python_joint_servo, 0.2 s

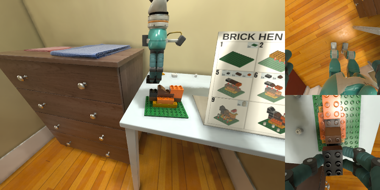R joints 91 93 -91 123 -86 70 98, 372 -339 125, -2 1 -100, -64 77 2, 25, tips 0 -21 144, 12 21 146, -12 21 146. L joints 109 60 -49 114 -62 111 -4, 349 132 388, 0 0 -100, 0 -100 0, 126, tips 0 75 145, 12 -74 147, -12 -74 147. Torso joints 465. Base. Head -46 32. Camera 170 -64 255, 59 -61 -53, -72 -70 0
right.servo_j([1.594, 1.628, -1.582, 2.141, -1.498, 1.218, 1.709])
right.gripper.move(0.025)
right.move_thumb(0.000, -0.021, 0.144)
right.move_index(0.012, 0.021, 0.146)
right.move_middle(-0.012, 0.021, 0.146)
left.servo_j([1.895, 1.052, -0.857, 1.983, -1.074, 1.946, -0.066])
left.gripper.move(0.126)
left.move_thumb(0.000, 0.075, 0.145)
left.move_index(0.012, -0.074, 0.147)
left.move_middle(-0.012, -0.074, 0.147)
torso.move(0.465)
base.move(0.000, 0.000, 0.000)
head.move(-0.799, 0.561)

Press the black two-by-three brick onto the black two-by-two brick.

right.servo_j([1.578, 1.608, -1.587, 2.137, -1.515, 1.199, 1.725])
right.gripper.move(0.010)
right.move_thumb(0.000, 0.007, 0.130)
right.move_index(0.012, -0.003, 0.137)
right.move_middle(-0.012, -0.003, 0.137)
left.servo_j([1.895, 1.053, -0.856, 1.983, -1.073, 1.945, -0.066])
head.move(-0.797, 0.561)
